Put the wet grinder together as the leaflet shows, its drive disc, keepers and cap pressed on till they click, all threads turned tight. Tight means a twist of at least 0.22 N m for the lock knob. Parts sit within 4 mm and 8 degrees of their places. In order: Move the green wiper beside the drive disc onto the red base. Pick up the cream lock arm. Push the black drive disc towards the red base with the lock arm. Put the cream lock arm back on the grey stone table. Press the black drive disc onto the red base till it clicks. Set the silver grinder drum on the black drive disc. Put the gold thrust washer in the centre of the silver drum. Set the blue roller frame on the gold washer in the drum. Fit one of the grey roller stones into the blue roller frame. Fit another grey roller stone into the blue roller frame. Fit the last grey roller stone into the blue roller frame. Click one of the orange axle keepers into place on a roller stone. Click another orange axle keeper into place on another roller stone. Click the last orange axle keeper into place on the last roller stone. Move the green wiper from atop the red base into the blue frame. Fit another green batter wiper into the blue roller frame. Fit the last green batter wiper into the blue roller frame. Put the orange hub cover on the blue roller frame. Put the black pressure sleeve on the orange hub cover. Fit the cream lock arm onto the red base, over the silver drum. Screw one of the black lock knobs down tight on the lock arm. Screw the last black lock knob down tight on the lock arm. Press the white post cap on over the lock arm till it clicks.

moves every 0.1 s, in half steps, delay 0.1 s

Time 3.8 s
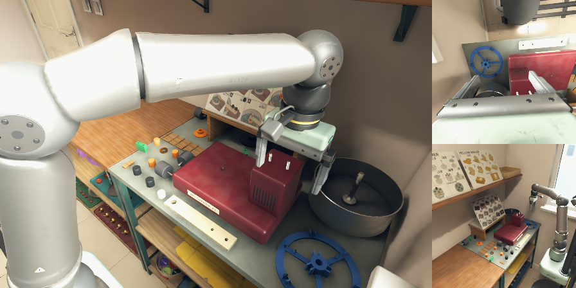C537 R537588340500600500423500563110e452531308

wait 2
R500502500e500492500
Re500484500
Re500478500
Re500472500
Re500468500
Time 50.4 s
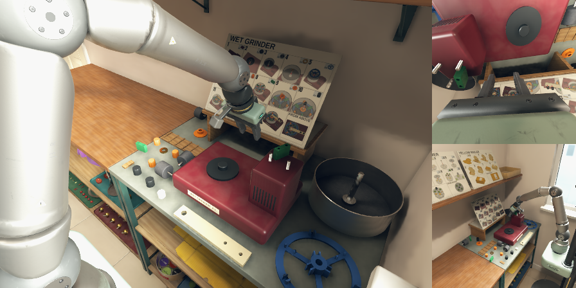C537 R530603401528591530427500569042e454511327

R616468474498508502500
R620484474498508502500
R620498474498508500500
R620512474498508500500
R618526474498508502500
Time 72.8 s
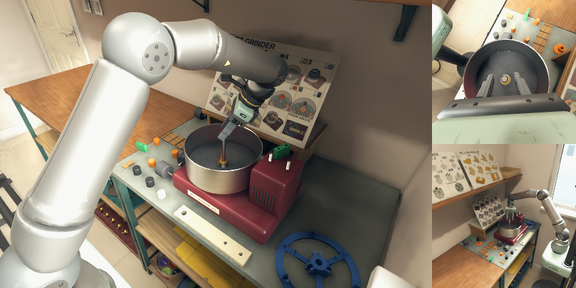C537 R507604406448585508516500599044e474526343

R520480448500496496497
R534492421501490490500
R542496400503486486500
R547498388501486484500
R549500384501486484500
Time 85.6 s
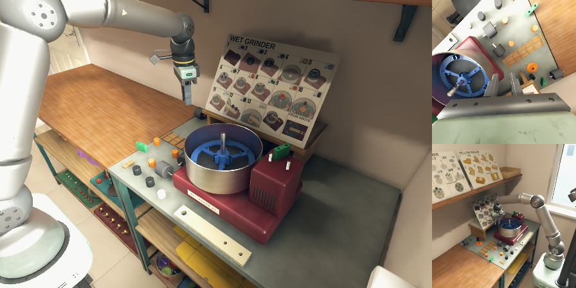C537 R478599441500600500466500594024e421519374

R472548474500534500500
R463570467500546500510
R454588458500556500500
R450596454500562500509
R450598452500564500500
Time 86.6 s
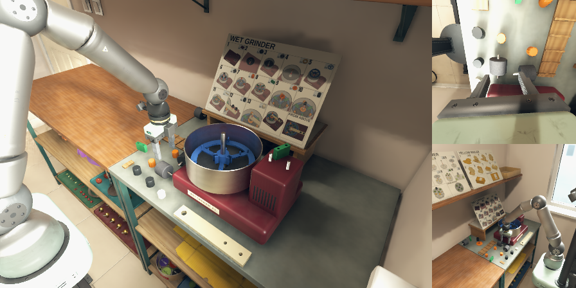C537 R457640422500600500555500583063e413517375

R491516491500510500500
hold
hold
R500500500500500500500
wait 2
R502514502
R504530502
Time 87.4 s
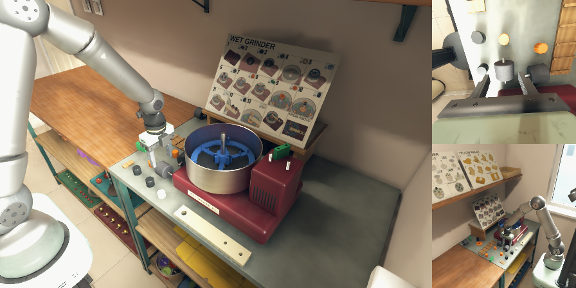C537 R454645419500600500564500577063e413518376

R502542502
R500548500
R500542500
R500532500
R500518500
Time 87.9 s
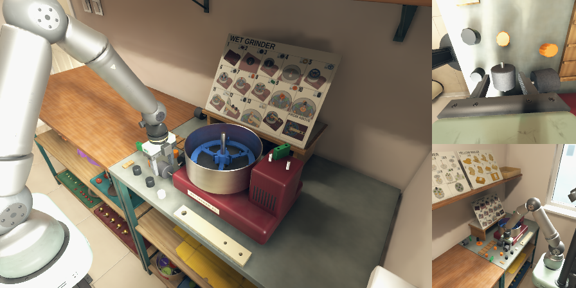C537 R455655419500600500564500577063e417523382

hold
hold
R500498500500502500460
R500500500500502500460
R500500500500500500460
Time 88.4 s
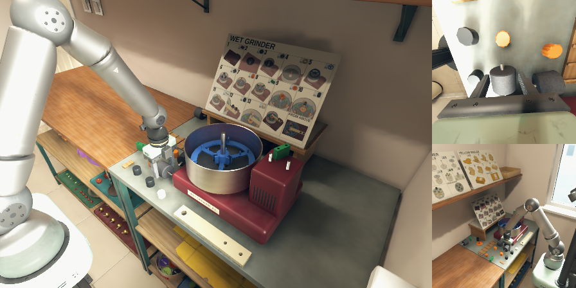C537 R455658419500600500564500577063e418524384

hold
hold
R500500500500500500460
R500500500500500500490
R500500500500500500490
R500500500500500500490
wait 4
R500482500
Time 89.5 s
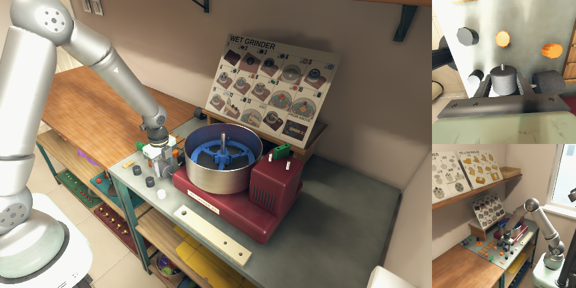C537 R455658419500600500564500577053e418524384

R500460500
R500428500502500500500
R502404500502500498500
R506386500502500498500
R510376499502500498500
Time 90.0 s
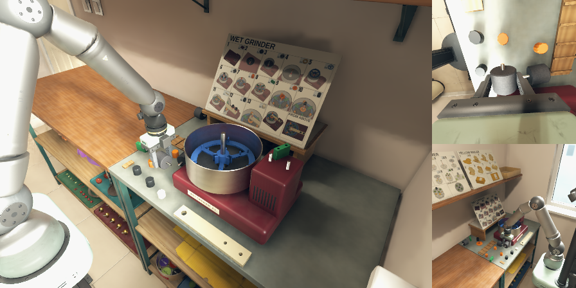C537 R455643419501600501564499577053e412517375

R523374492504500498500
R535376487
R545380484502500498500
R551384482502500498500
R562394473504500498500
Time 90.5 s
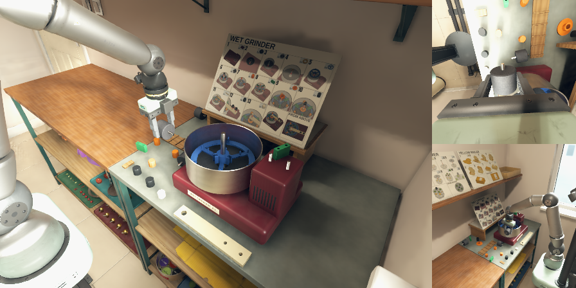C537 R462609417503600504564495577053e404509357

R575408464504500496500
R588430451
R599452440502500498500
R607482437504500498500
R607508437504500496500
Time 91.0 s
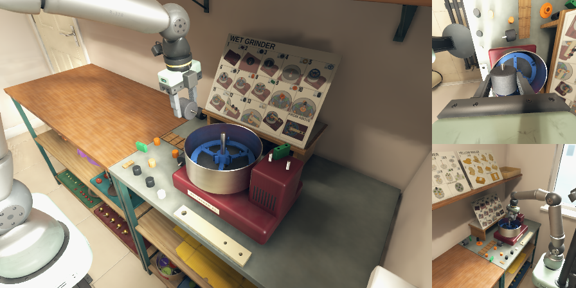C537 R484587405505600506564492577053e407508353

R600542452504500496500
R594570466504500496500
R579594485504500496500
R560606501504500496500
R541604513
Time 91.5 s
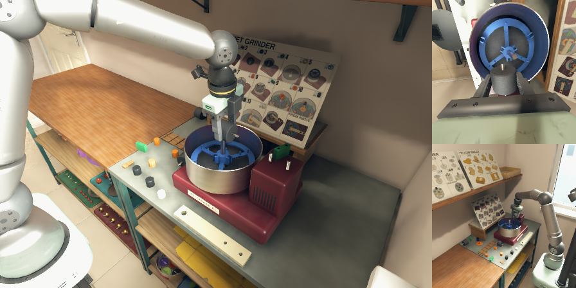C537 R511601394508599510563487576053e424515361

R530592518502500498500
R519568514502500498500
R509542511502500498500
R501520508
hold
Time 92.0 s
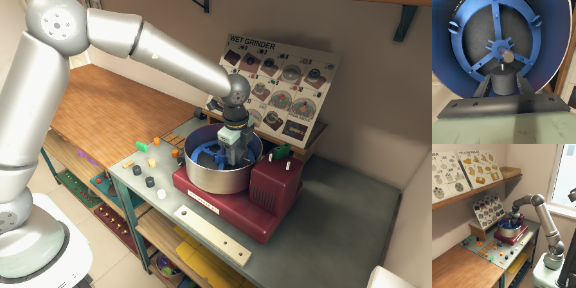C537 R519623397510599512563485576053e436523368

hold
hold
R500498500
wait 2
R500506500
R500516500
R500518500500498498500
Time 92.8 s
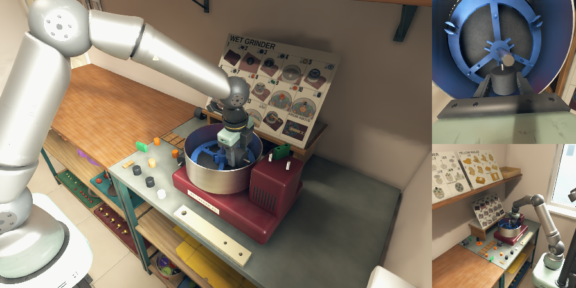C537 R519624397510599512563485576053e436524368

R500516500
R500518500500500500500
R500520500
R500520498
R498518498
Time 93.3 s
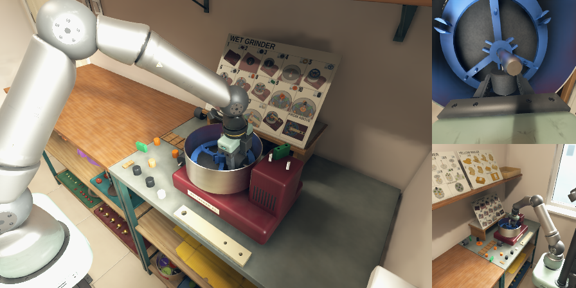C537 R519630397510599512562485577053e438525369

R500510500
hold
hold
R500502502500500500511
hold
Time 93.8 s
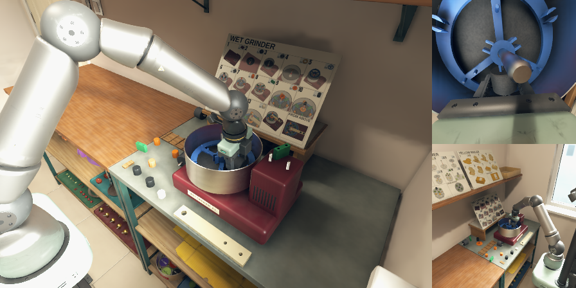C537 R519632397510599512562485577058e439526370

hold
hold
R500490498
R500474500
R498454502
R496438502500498500500
